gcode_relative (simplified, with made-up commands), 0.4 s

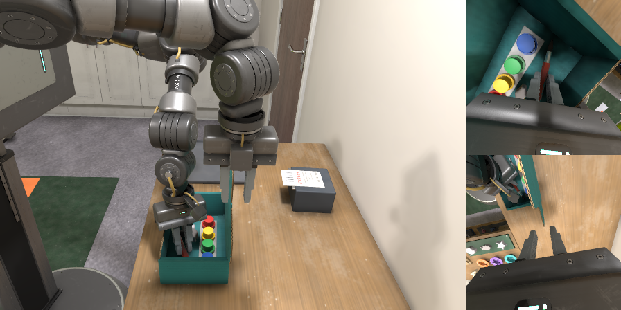R 658 -147 276, 0 0 -100, 96 27 0, 26. L 527 -62 23, 11 -15 -98, -80 -60 0, 14. Base. Camera 738 -607 644, -16 83 -53, 97 22 5

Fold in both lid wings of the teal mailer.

T1 G91 G1 X-0.2 Y-0.6 Z-6.0
T2 G91 G1 X0.2 Y0.1 Z5.0 A0.0 B0.0 C0.0 S26.1
